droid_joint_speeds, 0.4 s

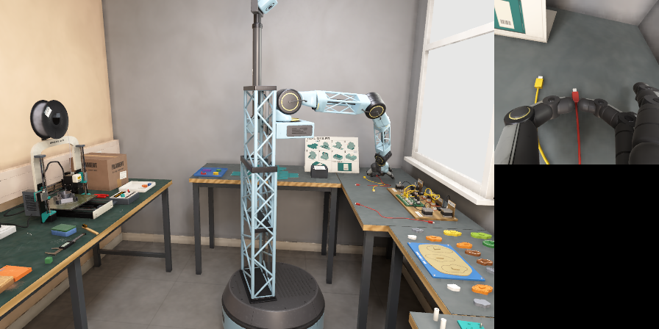R joints 5 89 35 68 57 13 -48, 880 388 32, 31 68 -67, 94 -31 12, 4, tips 0 -16 158, 30 106 171, 0 12 160, -30 107 170. Torso joints 738. Base. Camera -506 -1774 635, 19 96 -21, 98 -19 0

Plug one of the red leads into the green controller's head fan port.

[0.03, -0.26, -0.05, 0.27, -0.04, -0.06, 0.16, 1.00, 0.000, 0.005, -0.003, 0.000, -0.015, 0.006, 0.000, -0.006, -0.005, 0.000, -0.020, 0.009, 0.002, 0.000, 0.000, 0.000]
